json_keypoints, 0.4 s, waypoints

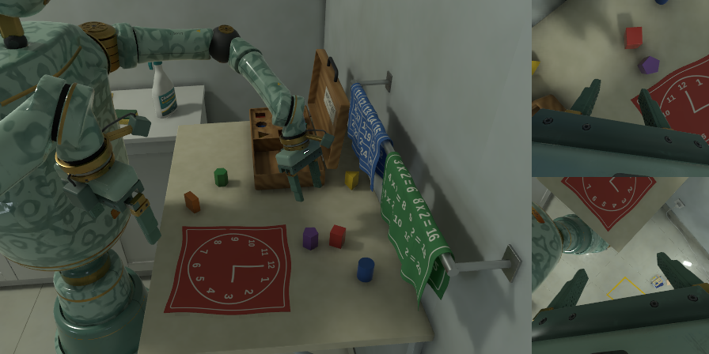R 320 -236 351, 6 17 -98, 94 -34 0, 110. L 562 177 112, 26 -16 -95, -54 -84 -1, 61. Base. Camera 642 -684 805, -17 78 -60, 98 19 -4
{"right": {"points": [313.2, -256.1, 468.7, 259.0, -213.8, 350.8, 381.0, -258.6, 350.3]}, "left": {"points": [530.4, 195.3, 226.8, 540.0, 142.5, 112.2, 583.3, 210.7, 112.8]}, "base": [0.0, 0.0, 0.000]}

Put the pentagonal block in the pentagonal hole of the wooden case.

{"right": {"points": [313.0, -256.3, 468.7, 258.7, -214.0, 350.9, 380.8, -258.8, 350.3]}, "left": {"points": [539.4, 132.1, 207.0, 557.0, 77.4, 94.2, 593.6, 149.5, 93.9]}}
